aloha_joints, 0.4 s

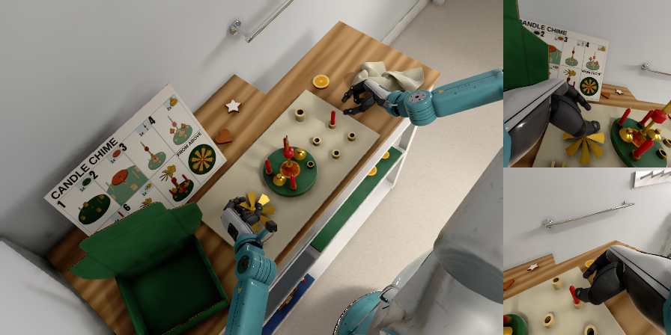R joints 59 64 -87 108 -2 -42 152, 548 -281 963, 52 56 -64, 73 -68 0, 14, tips 15 26 124, 15 67 125, 6 43 74. L joints 41 48 -62 112 9 -38 119, 524 118 983, 30 -75 -59, -93 -36 0, 16, tips 15 -25 124, 15 -68 125, 7 -44 74. Torso joints 382. Base. Camera 117 328 2027, 40 -24 -88, -69 -72 -12
[0.709, 0.845, -1.080, 1.947, 0.157, -0.665, 2.077, 0.16, 0.015, -0.025, 0.124, 0.015, -0.068, 0.125, 0.007, -0.044, 0.074, 1.030, 1.120, -1.520, 1.889, -0.043, -0.727, 2.661, 0.14, 0.015, 0.026, 0.124, 0.015, 0.067, 0.125, 0.006, 0.043, 0.074, 0.382, 0.000, 0.000, 0.000]

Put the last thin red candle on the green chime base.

[0.709, 0.845, -1.080, 1.946, 0.158, -0.665, 2.077, 0.16, 0.015, -0.026, 0.124, 0.015, -0.068, 0.125, 0.007, -0.044, 0.074, 1.013, 1.067, -1.515, 1.841, -0.063, -0.733, 2.669, 0.14, 0.015, 0.026, 0.124, 0.015, 0.067, 0.125, 0.006, 0.043, 0.074, 0.382, 0.000, 0.000, 0.000]
